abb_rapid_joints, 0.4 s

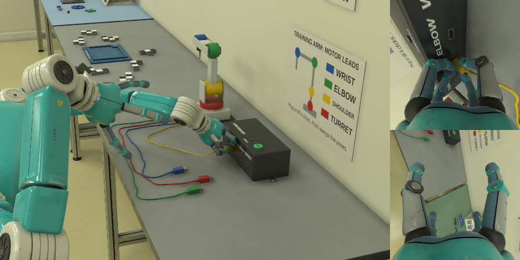R joints 84 84 -8 118 106 -92 107, 376 -264 398, 69 44 -58, 66 -71 25, 126, tips 0 -73 123, 72 0 123, 0 72 123, -72 0 123. L joints 75 46 -59 81 -142 76 -77, 698 276 53, 70 23 -68, -36 -71 -61, 8, tips 0 17 121, 7 0 116, 0 -5 115, -19 0 123. Torso joints 333. Base. Camera 314 -1293 848, 16 89 -42, 99 -17 1
T_ROB_R: MoveAbsJ [84.0,84.1,-8.1,118.0,105.9,-92.0,106.8], vmax, fine, tool0;
T_ROB_R: g_MoveTo 126.1;
T_ROB_R: Set_thumb [0.0,-72.5,123.2];
T_ROB_R: Set_index [72.4,0.0,123.3];
T_ROB_R: Set_middle [0.0,72.4,123.3];
T_ROB_R: Set_ring [-72.4,0.0,123.3];
T_ROB_L: MoveAbsJ [75.4,46.4,-58.9,80.8,-142.1,76.3,-76.6], vmax, fine, tool0;
T_ROB_L: g_MoveTo 8.2;
T_ROB_L: Set_thumb [0.0,16.9,120.9];
T_ROB_L: Set_index [6.6,0.0,115.9];
T_ROB_L: Set_middle [0.0,-4.7,115.4];
T_ROB_L: Set_ring [-19.3,0.0,122.6];
Set_torso [333.4];
Set_base [0.0,0.0,0.0];

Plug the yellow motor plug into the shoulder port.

T_ROB_R: MoveAbsJ [84.1,84.0,-8.1,118.0,105.9,-92.0,106.8], vmax, fine, tool0;
T_ROB_L: MoveAbsJ [75.5,46.3,-58.9,80.3,-142.2,76.1,-76.8], vmax, fine, tool0;
T_ROB_L: g_MoveTo 27.3;
T_ROB_L: Set_thumb [0.0,27.2,122.1];
T_ROB_L: Set_index [19.4,0.0,119.4];
T_ROB_L: Set_middle [0.0,-18.7,118.9];
T_ROB_L: Set_ring [-28.2,0.0,122.8];
